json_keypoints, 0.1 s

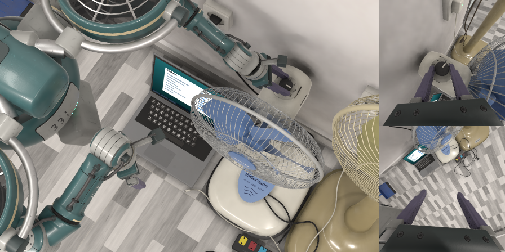R 296 3 860, -1 11 -99, 78 -61 -8, 80. L 439 447 574, 48 31 -82, 55 -84 1, 38. Camera 643 -178 2172, -21 23 -95, 84 54 -6
{"right": {"points": [297.6, -10.1, 979.7, 256.9, 34.2, 864.4, 335.4, -27.3, 856.5]}, "left": {"points": [381.3, 410.1, 672.5, 454.9, 423.1, 574.3, 423.1, 471.2, 573.8]}}

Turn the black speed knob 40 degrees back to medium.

{"right": {"points": [297.5, -9.8, 979.6, 256.8, 34.5, 864.4, 335.2, -26.9, 856.4]}, "left": {"points": [384.4, 405.5, 672.9, 456.9, 426.4, 575.6, 420.5, 468.0, 573.1]}}
